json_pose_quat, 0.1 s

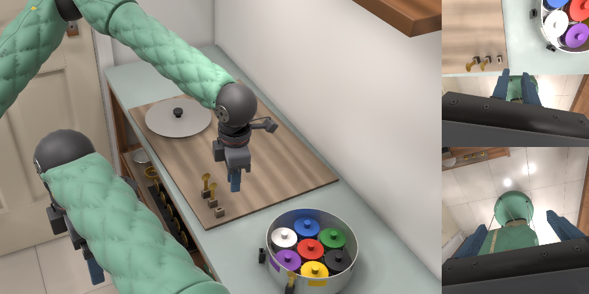R 348 -100 261, 0 0 -100, 0 -100 0, 110. L 704 31 164, 0 -1 -100, -28 -96 0, 23. Base. Camera 283 -725 975, 35 69 -63, 89 -45 1
{"right": {"position": [0.348, -0.100, 0.261], "rotation": [0.000, 1.000, 0.000, -0.001], "gripper": 0.110}, "left": {"position": [0.704, 0.031, 0.164], "rotation": [0.003, 0.990, -0.141, 0.003], "gripper": 0.023}, "base": [0.000, 0.000, 0.000]}

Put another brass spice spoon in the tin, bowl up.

{"right": {"position": [0.348, -0.101, 0.261]}, "left": {"position": [0.700, 0.079, 0.164], "rotation": [0.001, 0.998, -0.062, -0.002]}}
